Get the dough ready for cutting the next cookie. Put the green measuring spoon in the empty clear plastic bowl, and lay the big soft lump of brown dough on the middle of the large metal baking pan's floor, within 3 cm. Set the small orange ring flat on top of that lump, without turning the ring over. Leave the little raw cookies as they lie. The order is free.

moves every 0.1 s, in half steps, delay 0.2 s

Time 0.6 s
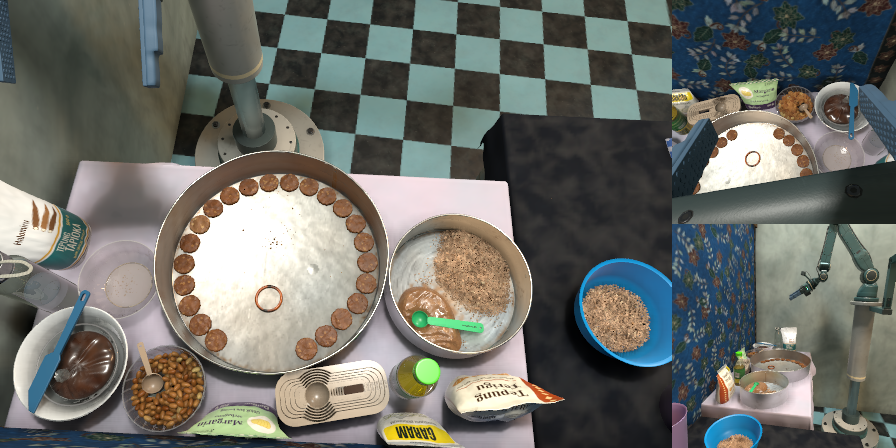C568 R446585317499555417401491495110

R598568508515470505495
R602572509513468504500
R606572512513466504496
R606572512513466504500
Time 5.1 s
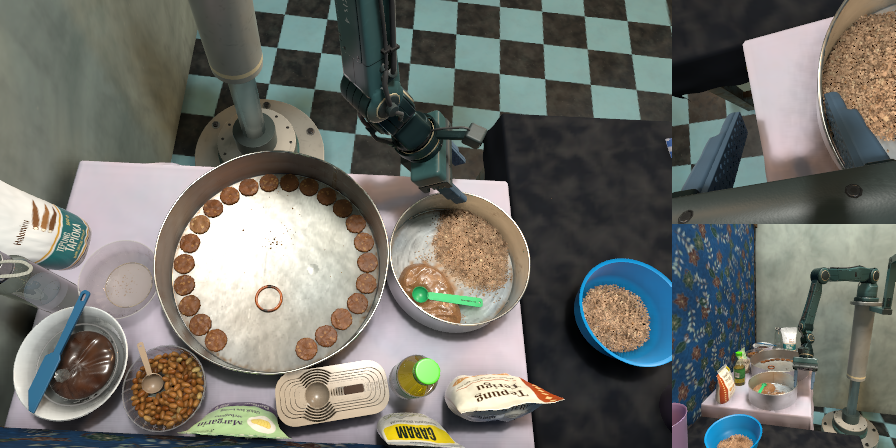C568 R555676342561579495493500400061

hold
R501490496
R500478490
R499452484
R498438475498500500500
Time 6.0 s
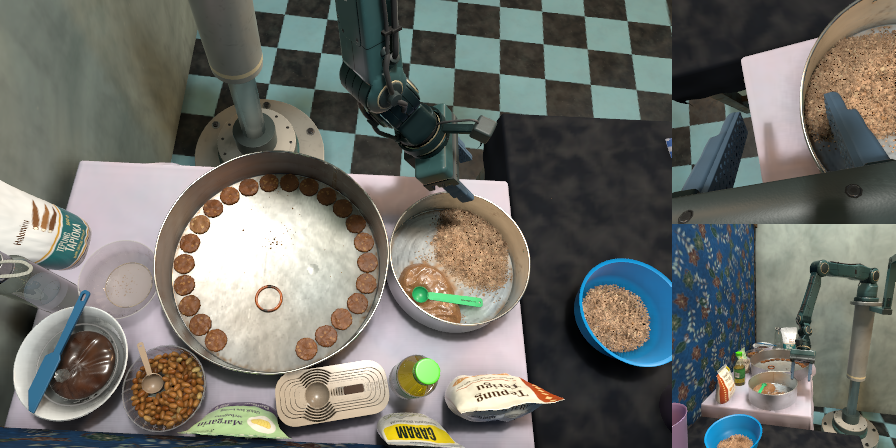C568 R555666337561579494493498400061

R498502380481502507500
R497504382481502505500
R498502388483504505500
R498502404485504506500
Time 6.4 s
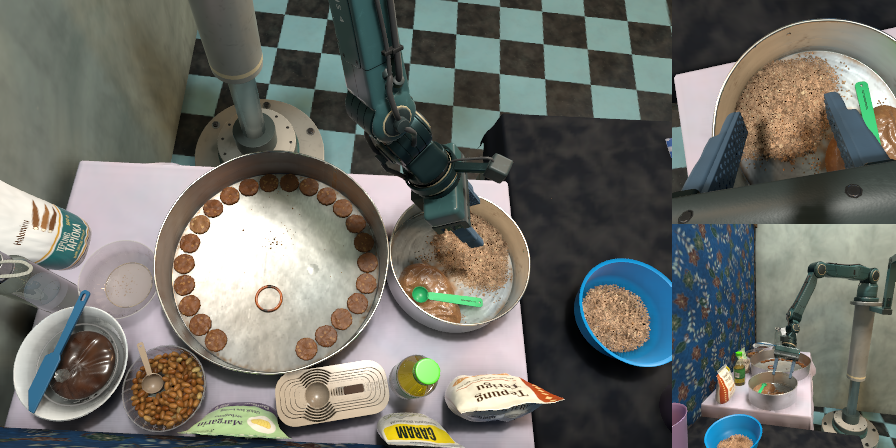C568 R555664316558580484492486401061

R498500429487502504500
R497502455
R500500478496500501500
hold
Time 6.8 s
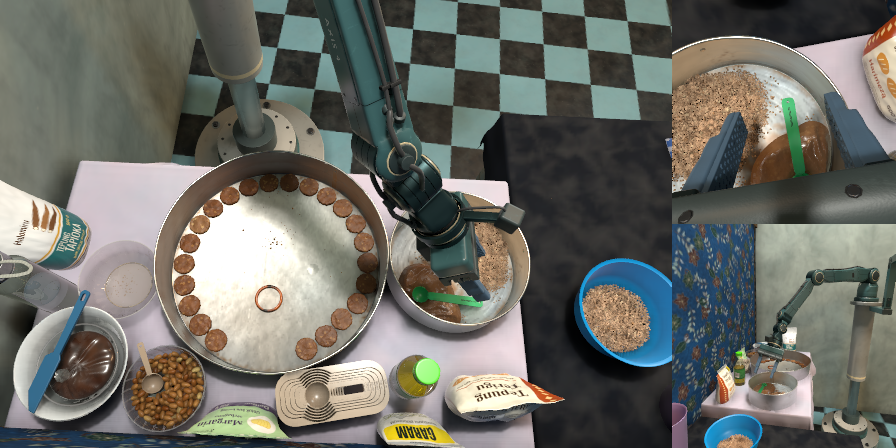C568 R555664297555580475491476403061

hold
hold
R500512500500502500496
R500528500
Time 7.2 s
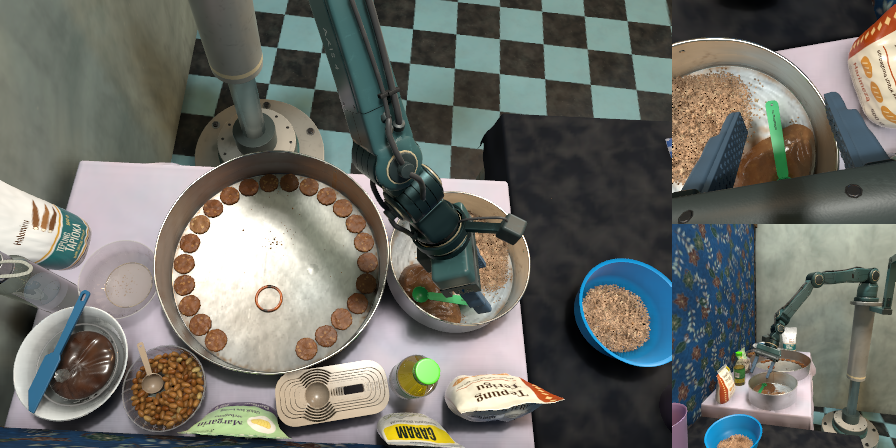C568 R555664294555579474491474404061

R500554500500502500500
R498570500500502500496
R498580500
R498574500498502500496
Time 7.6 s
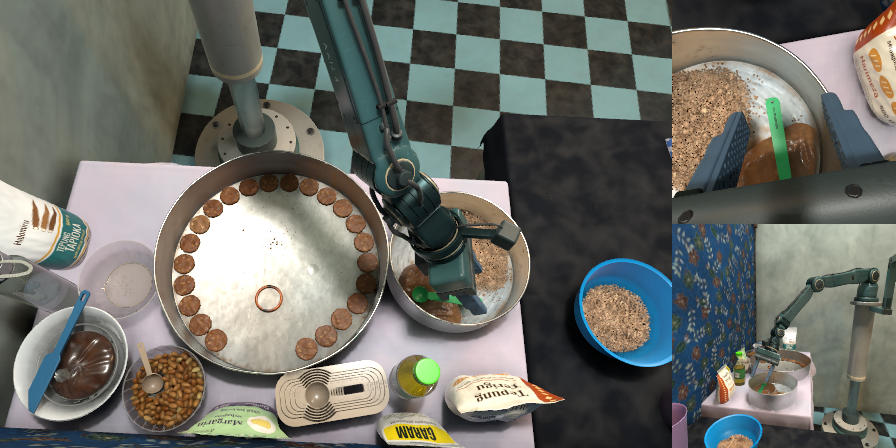C568 R555671294554579473490474404053

R498558500
R500540500500502498496
R500520498
R500508500500500500496
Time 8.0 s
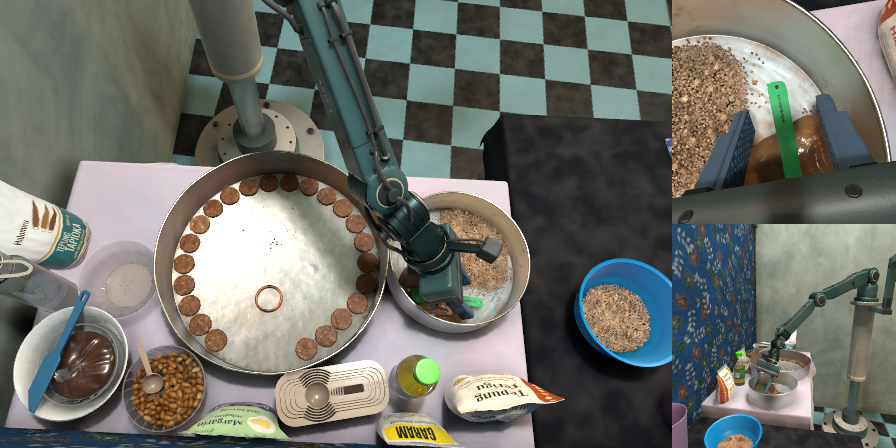C568 R555684294554579472489474404045

hold
R500500500500500500496
hold
R500500500500500500496
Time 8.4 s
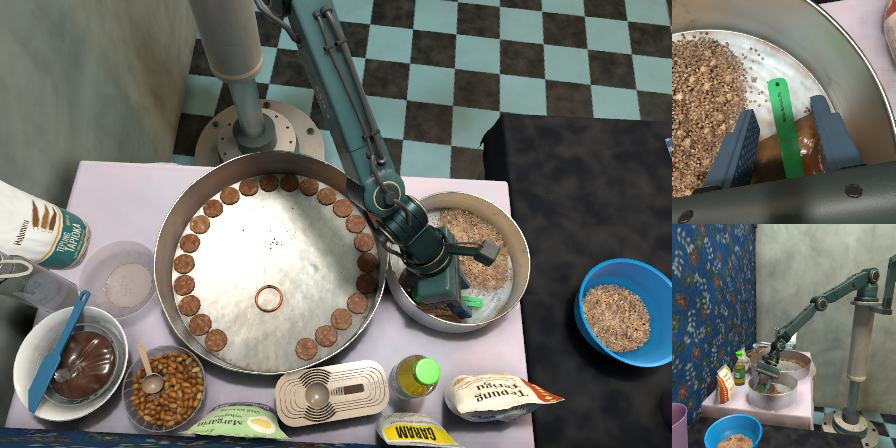C568 R555686294554579472489474404037

hold
R500500500500500500496
hold
R500500500500500500496
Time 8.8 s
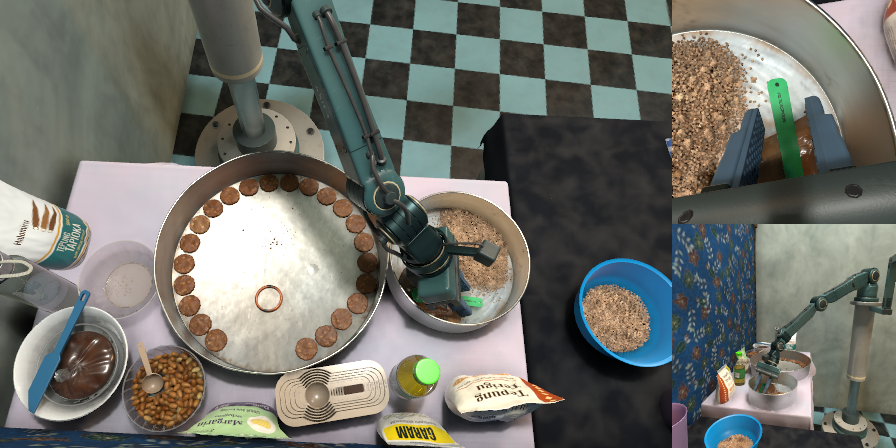C568 R555686294555579472489474404029

hold
R500500500500500500496
R500500500
R500500500500500500496
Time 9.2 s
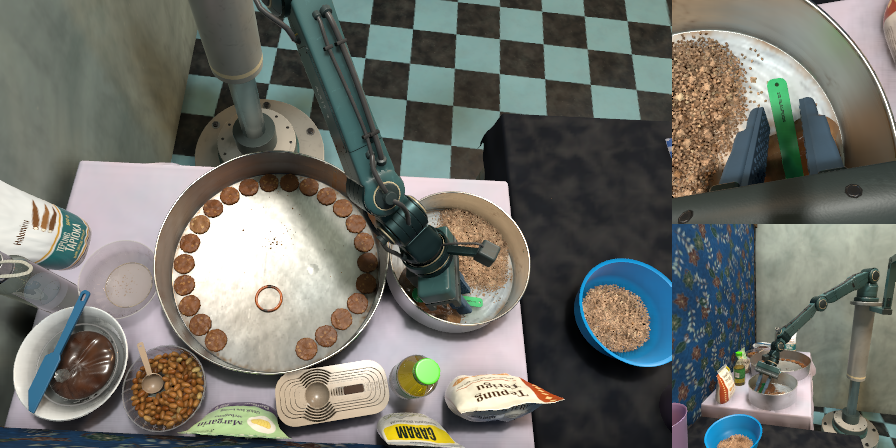C568 R555686294555579472489474404021

hold
R500500500500500500496
hold
R500500500500500500496
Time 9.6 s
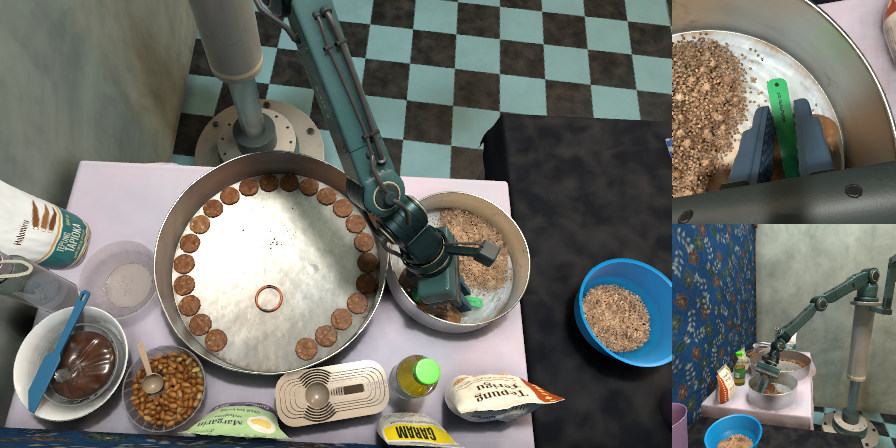C568 R555686294555579472489474404014

hold
R500498500500500500496
R500488500
R500474500
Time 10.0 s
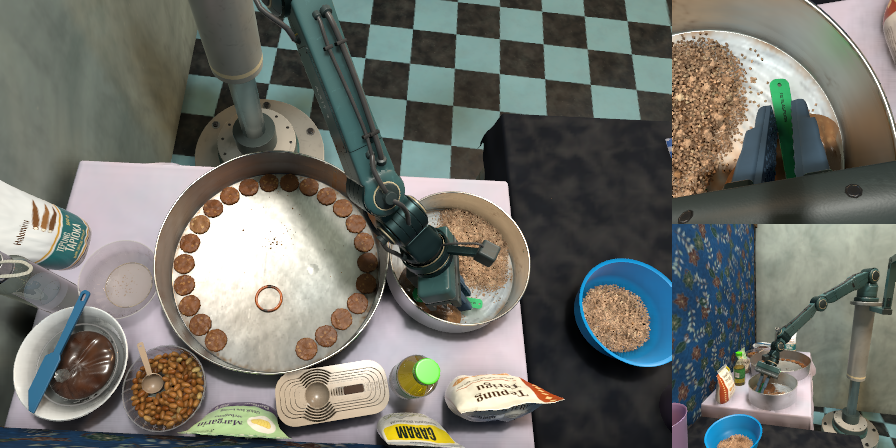C568 R555686294555579472489474404013

R500446498
R500424500
R500406500
R500406502
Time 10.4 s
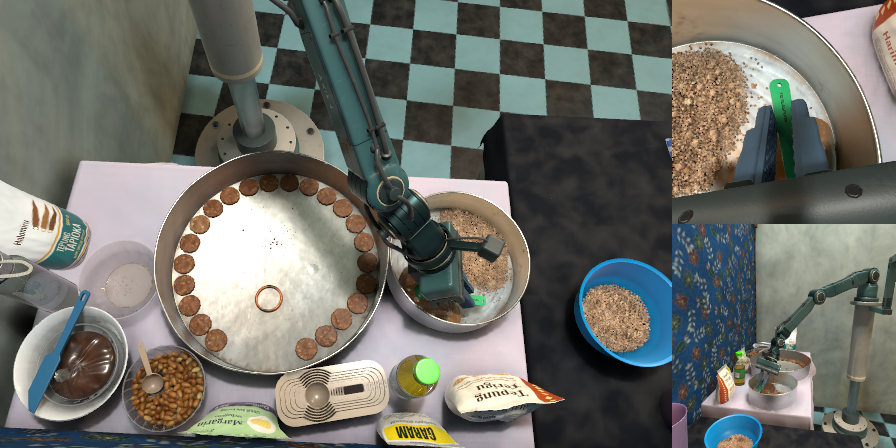C568 R555679293555579472489474404013

R500424500
R500450500
R500476500
hold
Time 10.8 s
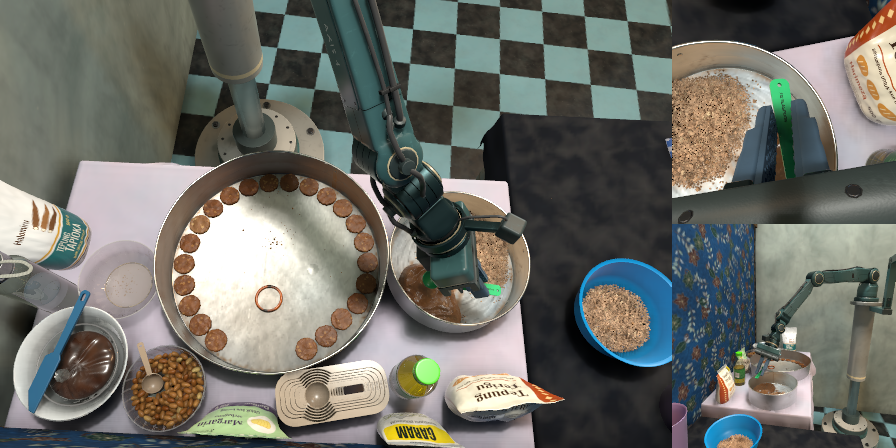C568 R555663293555579472489474404013

hold
hold
R488502500500504500500
R472502499500506500500
R443502499498512500500
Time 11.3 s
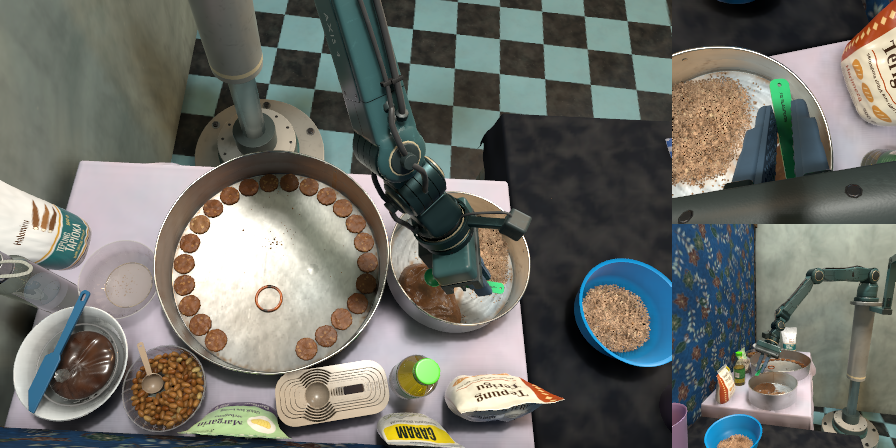C568 R555661293555579472489474404013

R419502499498518502500
R395502499498524500500
R383502499498526500500
R377504498498528500500
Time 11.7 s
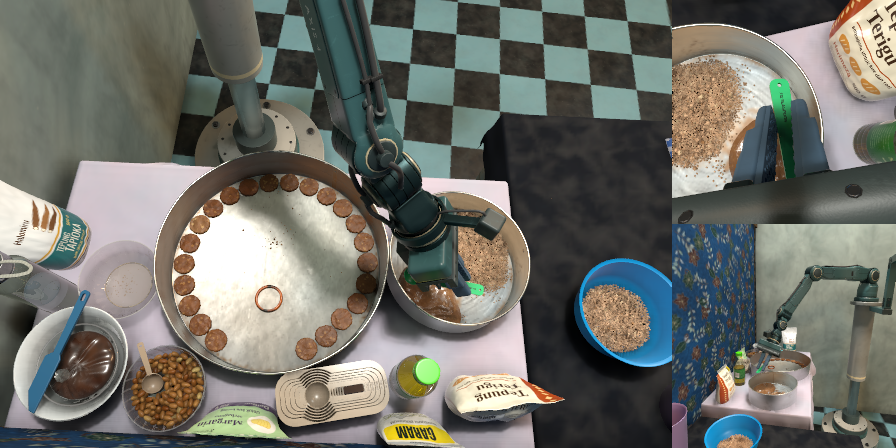C568 R546661293552579468482473405013

R381504496496528499500
R379504498496528497500
R379502498496526497500
R377504498495526495500
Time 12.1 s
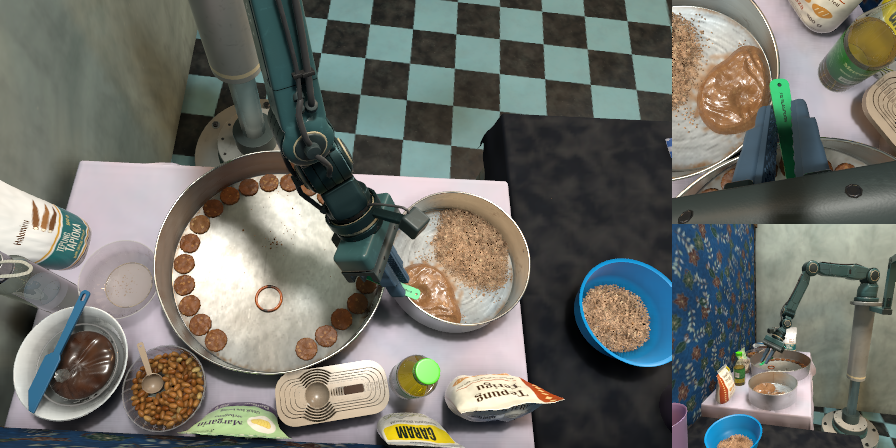C568 R523662293546578457465472411013

R379504498495526495500
R377504498495526495500
R379502498495526495500
R379504498493526493500
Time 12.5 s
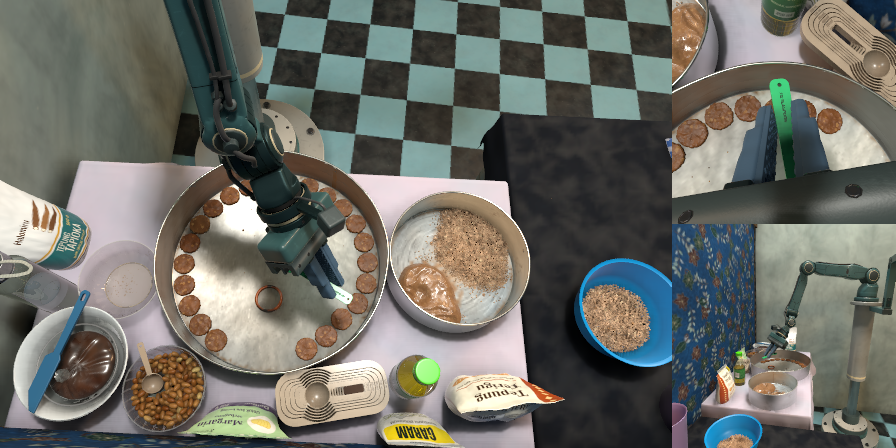C568 R499662292540575447449471419013

R378504500491526492500
R376504500491526490500
R379502498491524490500
R379500496491524490500
